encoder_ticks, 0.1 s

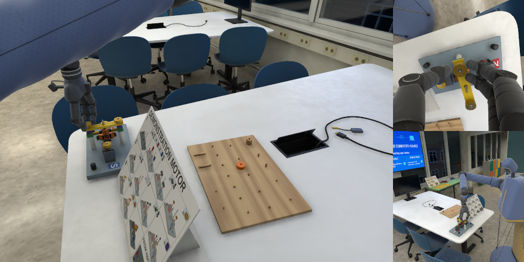R joints 106 17 -106 117 -73 8 158, 610 47 149, 1 1 -100, 86 51 1, 27, tips 0 -25 176, 15 24 177, -15 25 178. Torso joints 620. Base. Camera 123 -710 650, 71 43 -56, 51 -86 -1
3251,2243,843,3380,1215,2136,3850,27,0,-25,176,15,24,177,-15,25,178,620,0,0,2048

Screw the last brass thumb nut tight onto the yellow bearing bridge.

3266,2240,826,3380,1233,2145,3612,30,0,-27,176,15,25,177,-15,25,178,620,0,0,2048
